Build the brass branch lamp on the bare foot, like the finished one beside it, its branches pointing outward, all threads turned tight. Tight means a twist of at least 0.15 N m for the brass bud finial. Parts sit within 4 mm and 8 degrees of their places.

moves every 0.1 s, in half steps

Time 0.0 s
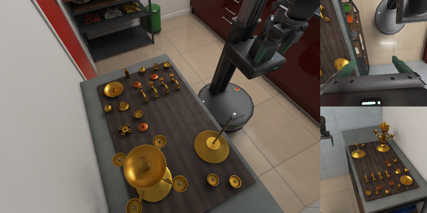C557 R603609376500600500593500537110e651525450

R502500500
R502494500
R502480500e500482500
R502462502e500464500
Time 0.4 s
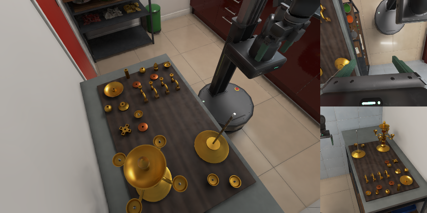C557 R603606376500600500593500537110e651523450

R502452502e500456502
R502450502e502458502
R502454500e500460500
R502462500e500460498
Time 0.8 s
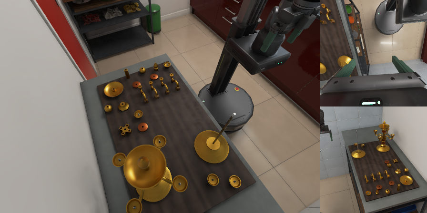C557 R603596376500600500593500537110e652514451

R502476502e498462496
hold
hold
hold
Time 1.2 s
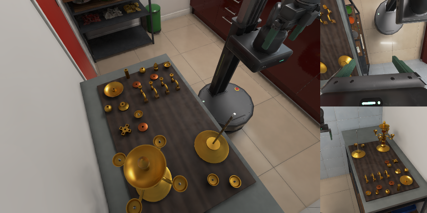C557 R603594376500600500593500537110e651509450

hold
hold
R500498500 B500500499
B501499495
B503499488
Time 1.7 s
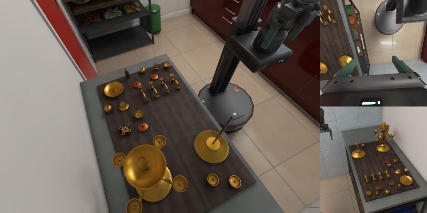C557 R602594376500600500593500536110e651509450

B506498481
B508497475
B509496468
B511496462
